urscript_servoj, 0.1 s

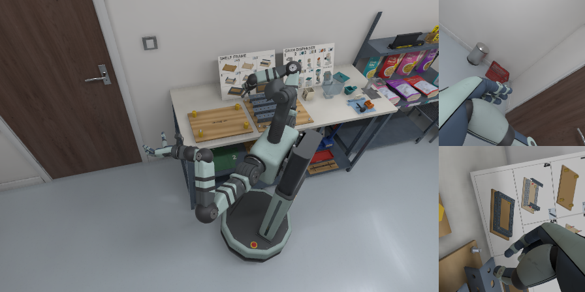R joints 163 42 18 122 72 7 -18, 425 -429 929, -19 -36 -91, 90 -44 -1, 9, tips 13 24 104, 13 55 106, 6 36 62, -8 34 55. L joints 159 83 79 125 85 21 61, 463 396 1181, 93 -38 -5, -34 -88 34, 81, tips 13 10 103, 18 -89 104, 3 -89 105, -11 -90 102. Torso joints 599. Base. Camera -173 888 2081, 33 -55 -77, -83 -56 4
servoj([2.8387, 0.7367, 0.3138, 2.1256, 1.2644, 0.1185, -0.3225]) # right
rq_move(227) # right
set_thumb([0.013, 0.024, 0.104]) # right
set_index([0.013, 0.055, 0.106]) # right
set_middle([0.006, 0.036, 0.062]) # right
set_ring([-0.008, 0.034, 0.055]) # right
servoj([2.7675, 1.4419, 1.3838, 2.1761, 1.4784, 0.3612, 1.0626]) # left
rq_move(0) # left
set_thumb([0.013, 0.010, 0.103]) # left
set_index([0.018, -0.089, 0.104]) # left
set_middle([0.003, -0.089, 0.105]) # left
set_ring([-0.011, -0.090, 0.102]) # left
set_torso([0.599])
set_base([0.000, 0.000, 0.0000])

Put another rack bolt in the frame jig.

servoj([2.7920, 0.7559, 0.2907, 2.1030, 1.2296, 0.1769, -0.3325]) # right
set_index([0.013, 0.054, 0.106]) # right
set_ring([-0.008, 0.034, 0.056]) # right
servoj([2.7670, 1.4408, 1.3835, 2.1759, 1.4782, 0.3615, 1.0632]) # left
set_base([0.000, 0.000, 0.0001])
